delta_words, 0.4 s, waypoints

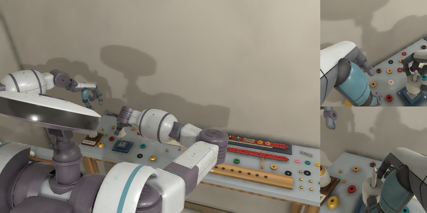R -290 979 1230, -43 89 14, 30 0 95, 28, tips 24 24 135, 25 89 135, 9 56 79. L -412 852 1289, 24 96 -15, -52 0 -85, 29, tips 21 -24 153, 22 -92 155, 9 -54 93. Camera 1934, -4 57 82, 100 7 0

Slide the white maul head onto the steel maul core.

R down 66 tipaway 0 close 15t501510497i501490497m500500500 L right 0 close 1t500500500i500500500m500500500
